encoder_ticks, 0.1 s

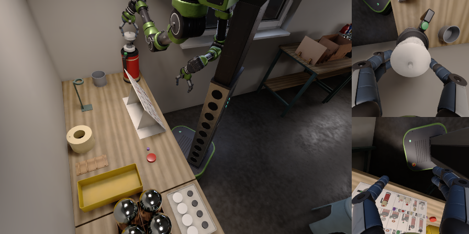R joints -87 -31 129 -41 -97 -94, 164 -46 169, 0 0 -100, -100 9 0, 92, tips 0 -55 146, 12 54 147, -12 54 147. L joints -32 46 72 -40 -102 -120, 655 -62 395, 0 1 -100, 75 66 0, 70, tips 0 45 145, 12 -42 147, -12 -42 147. Torso joints 703. Base. Camera -263 962 1041, 27 -61 -74, -85 -51 11
1060,1693,3513,1586,944,983,92,0,-55,146,12,54,147,-12,54,147,1679,2572,2867,1598,888,678,70,0,45,145,12,-42,147,-12,-42,147,703,0,0,2048

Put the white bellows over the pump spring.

1059,1693,3513,1586,944,984,92,0,-55,146,12,54,146,-12,54,147,1686,2582,2829,1605,917,695,55,0,36,144,12,-35,146,-12,-33,147,703,0,0,2048
